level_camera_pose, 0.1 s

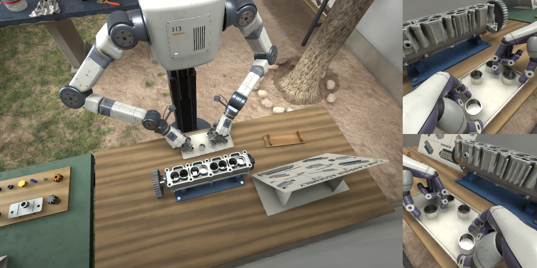R -62 922 482, 39 87 30, 61 0 -79, 30, tips 15 16 124, 15 77 125, 6 44 74, -10 40 66, -22 39 60. L 60 921 516, -50 86 5, 11 0 99, 29, tips 15 -16 124, 15 -78 125, 6 -43 74, -10 -40 66, -21 -39 59. Base. Camera 950, 1 87 49, 100 -1 0
R484730370539587530561500421030t500500500i500500500m500500500r500500500l500500500 L515730379450586505511500599029t500500500i500500500m500500500r500500500l500500500 B500500500

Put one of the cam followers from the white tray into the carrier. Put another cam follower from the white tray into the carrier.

R484730370539587530561500421023t500505500i500496500m499500499 L515730379450586505511500599022t500495500i500505500
